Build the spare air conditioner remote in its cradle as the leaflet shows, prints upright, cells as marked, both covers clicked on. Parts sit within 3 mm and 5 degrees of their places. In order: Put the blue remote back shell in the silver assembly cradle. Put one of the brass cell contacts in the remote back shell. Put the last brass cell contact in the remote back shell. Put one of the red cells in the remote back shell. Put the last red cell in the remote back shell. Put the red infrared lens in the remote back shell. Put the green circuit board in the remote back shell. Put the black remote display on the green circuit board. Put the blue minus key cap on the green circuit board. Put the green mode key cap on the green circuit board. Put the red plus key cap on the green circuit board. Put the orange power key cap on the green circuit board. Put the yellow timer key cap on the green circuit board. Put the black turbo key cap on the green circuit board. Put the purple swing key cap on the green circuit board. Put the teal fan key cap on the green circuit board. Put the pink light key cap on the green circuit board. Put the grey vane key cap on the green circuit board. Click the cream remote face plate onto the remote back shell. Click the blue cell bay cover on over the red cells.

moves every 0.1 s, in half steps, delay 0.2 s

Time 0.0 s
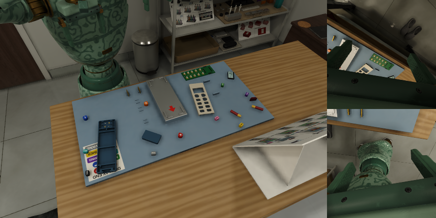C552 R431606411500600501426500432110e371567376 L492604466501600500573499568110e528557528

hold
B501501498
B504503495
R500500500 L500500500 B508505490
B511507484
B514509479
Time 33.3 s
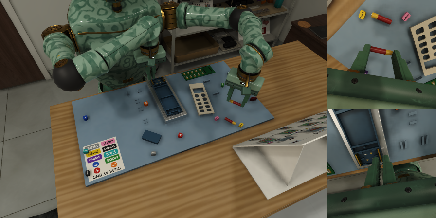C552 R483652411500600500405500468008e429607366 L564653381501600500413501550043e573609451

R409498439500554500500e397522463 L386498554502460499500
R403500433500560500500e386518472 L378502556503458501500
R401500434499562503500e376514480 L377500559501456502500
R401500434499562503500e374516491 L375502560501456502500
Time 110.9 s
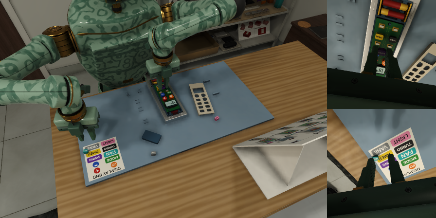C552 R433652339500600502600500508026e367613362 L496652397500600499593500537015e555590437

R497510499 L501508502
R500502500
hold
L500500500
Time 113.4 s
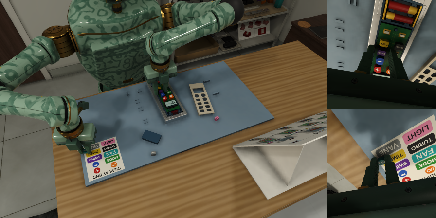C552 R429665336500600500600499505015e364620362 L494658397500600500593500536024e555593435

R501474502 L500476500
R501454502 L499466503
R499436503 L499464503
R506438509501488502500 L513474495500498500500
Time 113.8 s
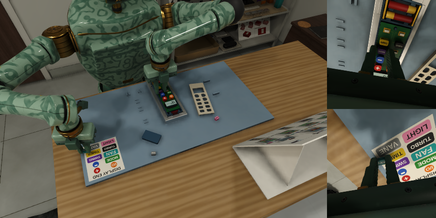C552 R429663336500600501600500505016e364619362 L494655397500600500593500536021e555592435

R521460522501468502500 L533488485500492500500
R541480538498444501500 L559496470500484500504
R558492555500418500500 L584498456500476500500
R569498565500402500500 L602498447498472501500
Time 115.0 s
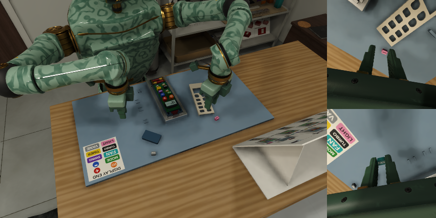C552 R462651365499600500490500599016e392604359 L543650372500600500568500573025e562594442

R573498572500394500500e585488518
R575500570500392500500e587486526 L502498499499498498500
R575500570502392499500
R572498568502396499500
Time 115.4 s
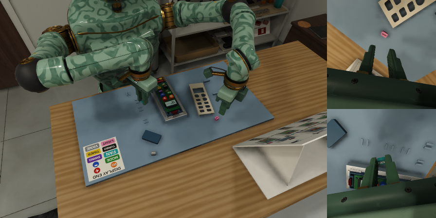C552 R479651380499600500421499561016e411601361 L551650368500600500562500579025e561595440

R566498564501404497500
R555502552501424497500
R535506534499450498500
R517510517499474498500
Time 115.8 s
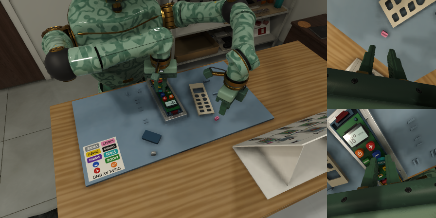C552 R495651394499600500401499488016e428598369 L551650368501600500561500579025e561595440

R505514507
R501514502502498499500
hold
hold
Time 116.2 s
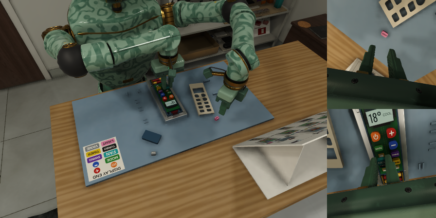C552 R500653399499600499407499464016e434598372 L551650368501600500561500579025e561595440

hold
R500500500
R499504498500502500500
R499506498
R498506501
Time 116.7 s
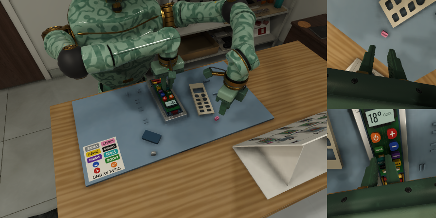C552 R500654399500600500407500464016e434599372 L551650368501600500561500579025e561595440

R499508503
R499506503
R499504503
hold
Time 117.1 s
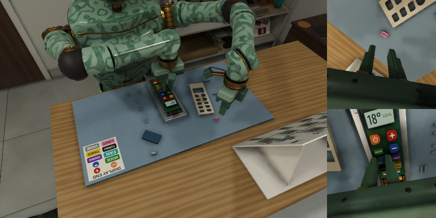C552 R500656398500600500407500464016e434600371 L551650368501600500561500579025e561595440

hold
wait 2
R500498500500500500515
R500498500500500500504
R498496501 L498498501500504500500
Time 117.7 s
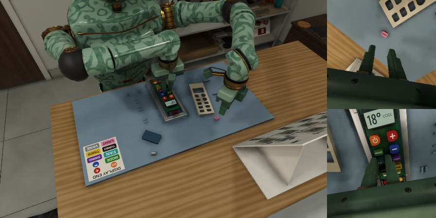C552 R500656398500600500407500464016e434600371 L551650368501600500561500579025e561595440

R496488500 L495500504500514500500
R498474501 L491504510500528500500
R501474502 L489516515500540500500
R499482496 L487530516500544500500
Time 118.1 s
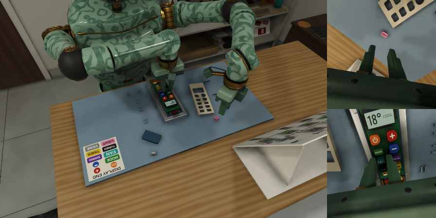C552 R500655398500600500407500464020e434600371 L551650368501600500565500576025e561595440

R495492476498504501500 L491532510500530500500
R490496452498508501506 L495524504500512500500
R486498420500510500500 L499514503
R482498393500514500500
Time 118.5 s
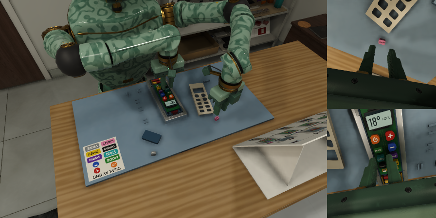C552 R499651396499600500406499465020e433597372 L549656371501600499583500555025e563597442

R478498380500516500500 L500498500500500500500
R478498378499516498500 L498498501
R477498376499516498500
R477500376498516501500
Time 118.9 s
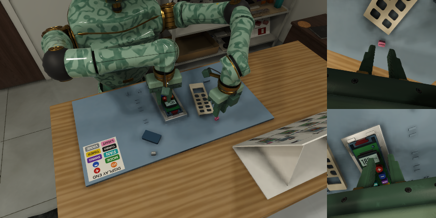C552 R495651375499600500403500475026e425597367 L549657371501600499584500554025e563598442

R477500376498516501500
R478500384498516501500
R482506406498514501500
R488516436498508501500
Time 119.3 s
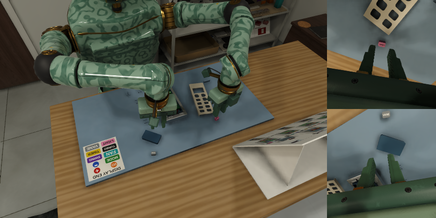C552 R490651348500600501401500487026e420599365 L549658371501600499584500554025e563598442

R495520465497504499500
R499520487
R500512500
hold
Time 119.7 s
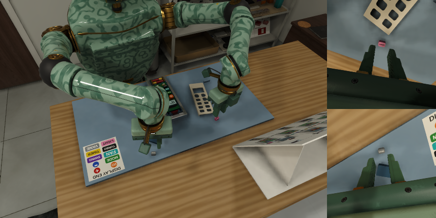C552 R487654333500600501400500494026e422602365 L549658371501600500584500554025e563598442

hold
hold
L499508503
L499520503
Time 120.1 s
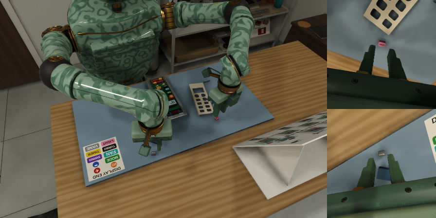C552 R487656333500600500400500494026e422603364 L549657371501600500584500554025e563598442

L501528502
L501530502
L499524503
L499518503
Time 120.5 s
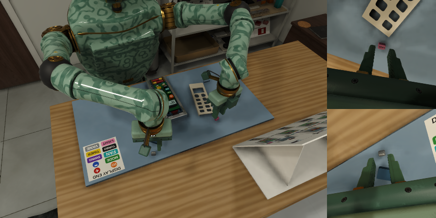C552 R487656333500600500400500494026e422603364 L549661371501600500584500554025e564600441

L499512503
L500504500500500500484
L500500500
hold
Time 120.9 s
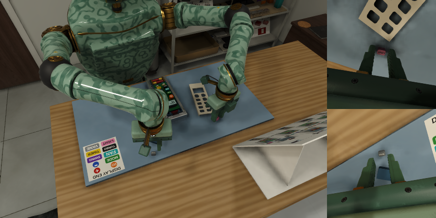C552 R487656333500600500400500494026e422603364 L548666371501600500584500554025e565602441

hold
L501496502
L499482503
L498464501500500500490
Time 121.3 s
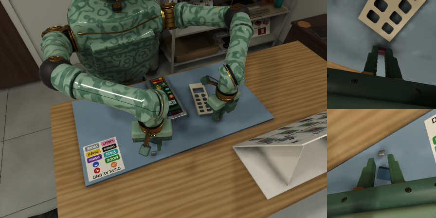C552 R487656333500600500400500494026e422603364 L549666371500600500584500554015e565602441

L498444501
R498498501 L493432505
L477446518500504500500
L457470534500506500500
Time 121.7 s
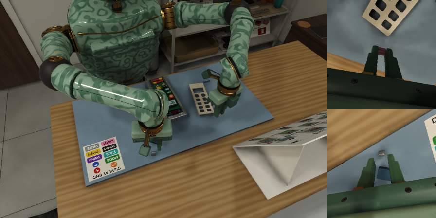C552 R487656333500600500400500494026e422603364 L549657371500600499584500554015e564599442

L429488554500508500500
L406496571502510499500
L392498581503512501500
L389500584501512502500
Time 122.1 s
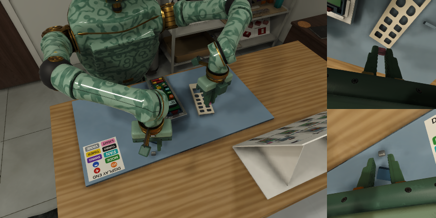C552 R487656333500600500400500494026e422603364 L537652380501600499587500550015e565594446

L388502583501512502500
L390500582503512501500
L400500574503512501500e479484480
L418500560501510502500
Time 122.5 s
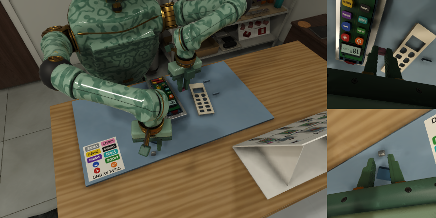C552 R487656333500600500400500494026e422603364 L513652397501600498591500542015e565592448

L447504540501506504500
L474508521
L490512508
L494516502
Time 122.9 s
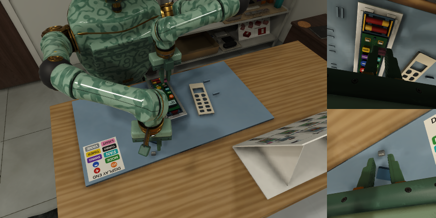C552 R487656333500600500400500494026e422603364 L498652408500600499593501536015e561589444

hold
hold
L501498502
hold
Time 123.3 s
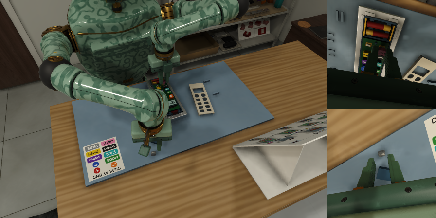C552 R487656333500600500400500494026e422603364 L497655408499600499593501536015e561591442

L500500500
R499508503 L499504503499502498500
R499520503 L499508503
R499528503 L499508503
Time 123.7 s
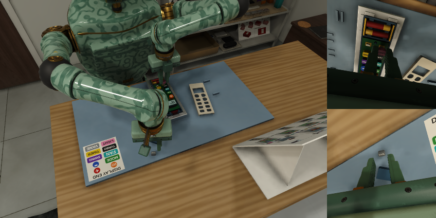C552 R487656333500600500400500494026e422603364 L497655408499600499593501536015e561591443

R501530502 L500508500
R501524502 L500506500
R499518503e498518494 L501506502
R499512503 L499504503
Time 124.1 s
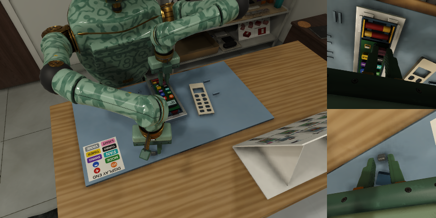C552 R487662333500600500400500494026e422606363 L497657408500600499593501536015e561592442

hold
R500502500
hold
hold
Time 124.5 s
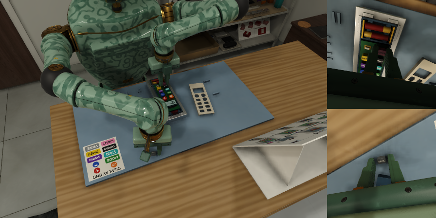C552 R487665333500600500400500494026e421609362 L497657409500600499593501536015e561592442

hold
R499498503500500500484 L500500500500500500515
L500500500500500500507
hold
R500498500
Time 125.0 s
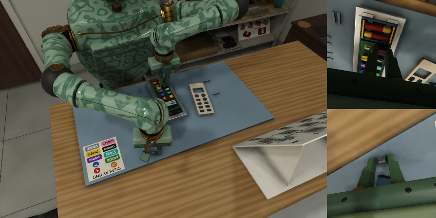C552 R487665333500600500400500494017e421609362 L497657408500600499593501536016e561592442

R500490500 L499490503
R498474501 L499474503
R499454503 L499466503
R499434503 L501464502
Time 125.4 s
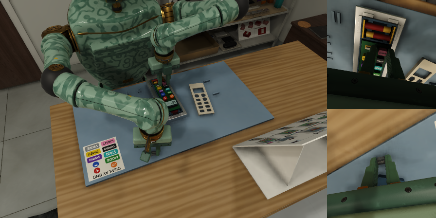C552 R487664333500600500400500494016e421608363 L497657408500600499593501535022e561592442

R500438515501498502500 L513474501500498500500
R501460534501496502500 L537486501500494500500
R501482562500492500500 L569496501500486500540
R502492592500488500500 L604500502500480500540
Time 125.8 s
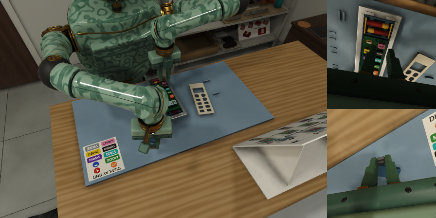C552 R487652334500600501400500493016e422602365 L498650409500600499593501536022e561589445

R502496613500486500500 L624498503500478500540
R503498621500486500500 L634496503500476500517
R501498622502486499500 L632498502499476498500
R501498622503486501500 L625498500501476497500
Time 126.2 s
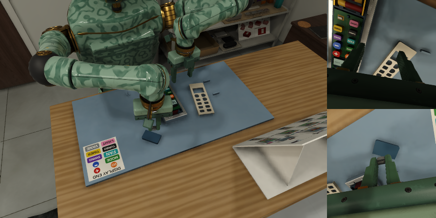C552 R488650352500600499401500485016e417598364 L519650409499600499588501548064e571593460

R502500624503486501500 L604498502501480497500
R503500623503484501500e527504509 L572498502499486498500
R502498620502484499500 L541500501
R501498611502488499500
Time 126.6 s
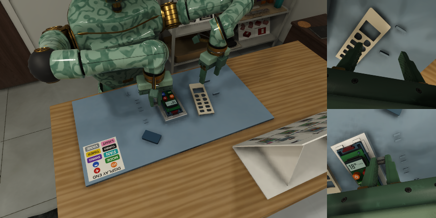C552 R488650378500600499403499475016e418596365 L545650409499600499579501562072e577598474

R502502592503490501500
R501508562503492501500 L500498500
R500512532
R499516513
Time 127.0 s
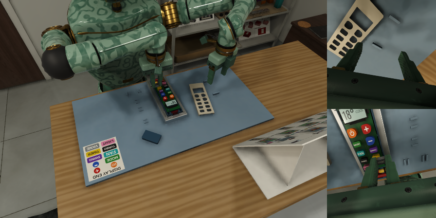C552 R489650401499600499406499466016e426596368 L551650409500600499577501564072e577598476

R500514504
hold
hold
hold
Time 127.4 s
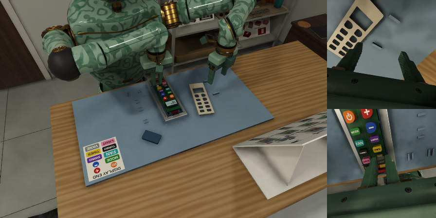C552 R490654405499600500407499464016e428598369 L551650409500600499577501564072e577598476

R501502502
R503504503
R503504503
R501504502499500498500
R498506501
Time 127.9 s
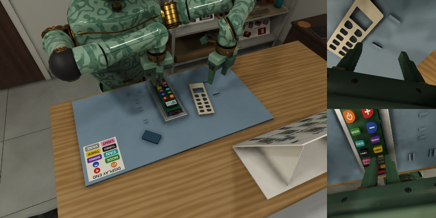C552 R490654405499600500407499464016e429599369 L551650409500600499577501564072e577598476

R498506501
R498508501
R499506503
R499504503
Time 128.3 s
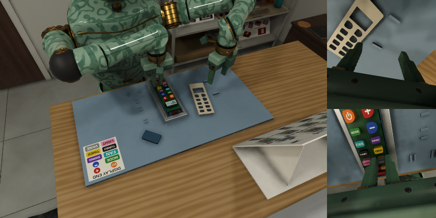C552 R490656405500600500407500464016e429600369 L551650409500600499577501564072e577598476

hold
hold
R500500500500500500514
R500500500500500500504
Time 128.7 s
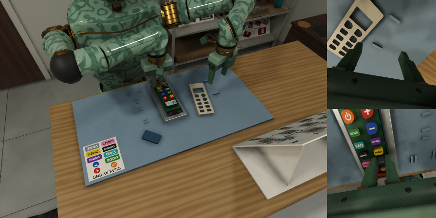C552 R490657405500600500407500464016e429600368 L551650409500600499577501564072e577598476

R498496501
R503484503
R501470502
R498462501
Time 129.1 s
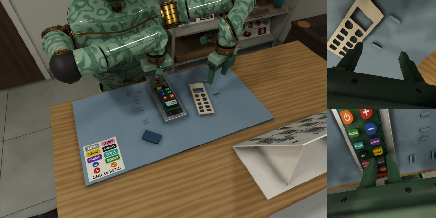C552 R490656405500600500407500464020e429600368 L551650409500600499577501564072e577598476

R498464494500502500500 L496498501
R496478478500508500500 L487498501500510500500
R489492457500514500540 L473500498500526500500
R482498427500522500540 L450502492500546500500
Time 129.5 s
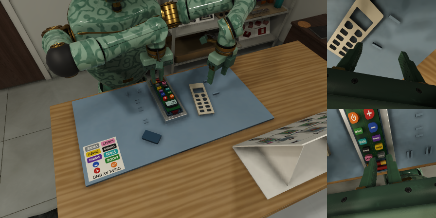C552 R490649404500600500406500465020e428596370 L550650409500600499577501563072e577598476

R477500404500530500540 L434504491500562500500e486480465
R475500392500534500500 L437518493500560500500
R476498389498534501500 L451532496500546500500
R476498389498534501500 L473534498500526500500
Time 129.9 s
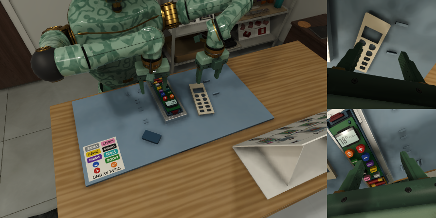C552 R486649387500600501401500484072e419596366 L539651407500600499595500531072e576596471

R476498389498536501500 L491524499
R476498389500536500500 L498512501
R476498389500536500500
R475500394498534501500
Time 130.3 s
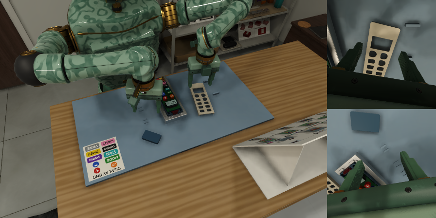C552 R480649363500600501400500510072e409597362 L534657407500600500599500515072e575597466

R476500402498530501500
R484498427498522501500
R491498456498514501500
R497498482
